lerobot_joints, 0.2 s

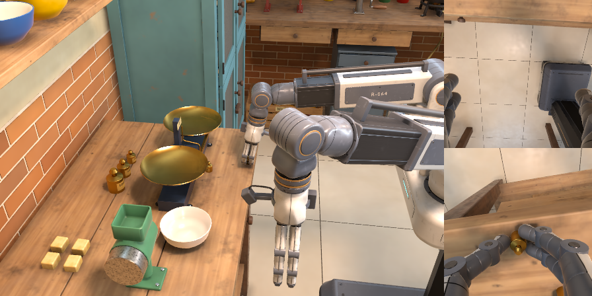R joints -5 84 92 -2 -76 -79, 593 -128 20, 14 -2 -99, 10 99 0, 12, tips 0 -17 145, 12 9 147, -12 16 147. L joints 40 112 161 0 -112 50, 462 520 284, 0 0 -100, 0 -100 0, 126, tips 0 75 145, 12 -74 147, -12 -74 147. Torso joints 664. Camera 479 1120 896, 14 -82 -55, -99 -15 -1
{"right_j1.pos": -5.2, "right_j2.pos": 84.3, "right_j3.pos": 92.3, "right_j4.pos": -1.7, "right_j5.pos": -76.3, "right_j6.pos": -78.6, "right_grip.pos": 10, "right_thumb_x.pos": 0.0, "right_thumb_y.pos": -17.3, "right_thumb_z.pos": 145.3, "right_index_x.pos": 11.5, "right_index_y.pos": 8.5, "right_index_z.pos": 146.7, "right_middle_x.pos": -11.5, "right_middle_y.pos": 15.6, "right_middle_z.pos": 146.9, "left_j1.pos": 40.4, "left_j2.pos": 111.8, "left_j3.pos": 161.0, "left_j4.pos": 0.0, "left_j5.pos": -111.8, "left_j6.pos": 49.6, "left_grip.pos": 100, "left_thumb_x.pos": 0.0, "left_thumb_y.pos": 75.2, "left_thumb_z.pos": 145.4, "left_index_x.pos": 11.5, "left_index_y.pos": -74.1, "left_index_z.pos": 146.5, "left_middle_x.pos": -11.5, "left_middle_y.pos": -74.1, "left_middle_z.pos": 146.5, "t1.pos": 663.7}

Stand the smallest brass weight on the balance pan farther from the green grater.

{"right_j1.pos": -5.2, "right_j2.pos": 85.1, "right_j3.pos": 91.3, "right_j4.pos": -1.8, "right_j5.pos": -77.0, "right_j6.pos": -78.5, "right_grip.pos": 0, "right_thumb_x.pos": 0.0, "right_thumb_y.pos": -12.3, "right_thumb_z.pos": 143.3, "right_index_x.pos": 11.5, "right_index_y.pos": 7.1, "right_index_z.pos": 144.8, "right_middle_x.pos": -11.5, "right_middle_y.pos": 9.9, "right_middle_z.pos": 145.0, "left_j1.pos": 40.4, "left_j2.pos": 111.8, "left_j3.pos": 161.0, "left_j4.pos": 0.0, "left_j5.pos": -111.8, "left_j6.pos": 49.6, "left_grip.pos": 100, "left_thumb_x.pos": 0.0, "left_thumb_y.pos": 75.2, "left_thumb_z.pos": 145.4, "left_index_x.pos": 11.5, "left_index_y.pos": -74.1, "left_index_z.pos": 146.5, "left_middle_x.pos": -11.5, "left_middle_y.pos": -74.1, "left_middle_z.pos": 146.5, "t1.pos": 663.8}
